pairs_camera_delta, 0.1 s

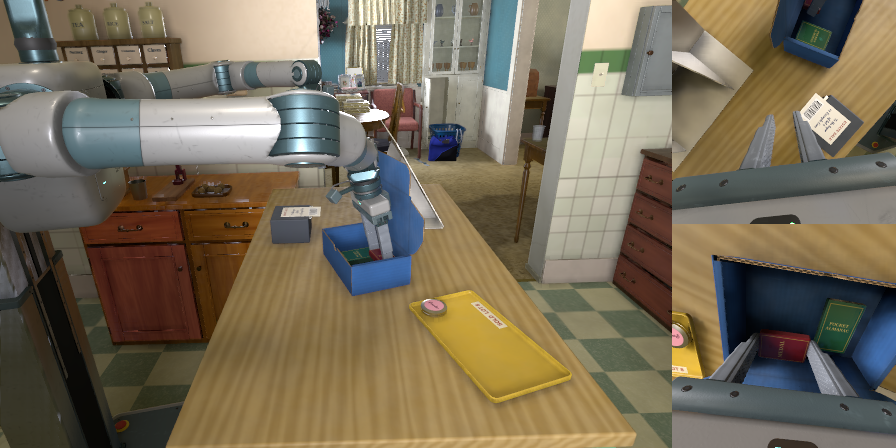R 111 76 1037, 23 87 44, -31 -36 88, 77. L -29 -180 1248, 22 95 21, -67 30 -68, 30. Base. Camera 523, -3 -92 -39

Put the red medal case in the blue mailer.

R: position x=+0 y=+24 z=+9 rotation rx=+0.1 ry=+0.0 rz=-0.2 grip=-3 | L: position x=+0 y=+0 z=+0 | base forward=+0 left=+0 turn_left=+0.0
